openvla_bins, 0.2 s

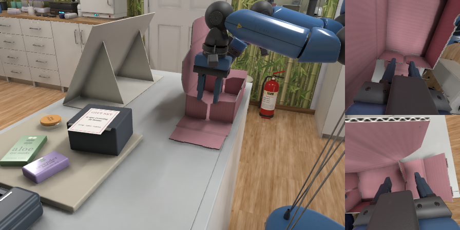R 182 -166 996, -48 75 46, 35 -32 88, 65. L 104 -54 802, -7 89 46, 93 22 -28, 37. Base. Camera 381, 3 -90 -44

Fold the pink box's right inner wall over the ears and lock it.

126 134 126 117 126 131 155 128 128 128 128 128 128 105 128 128 128
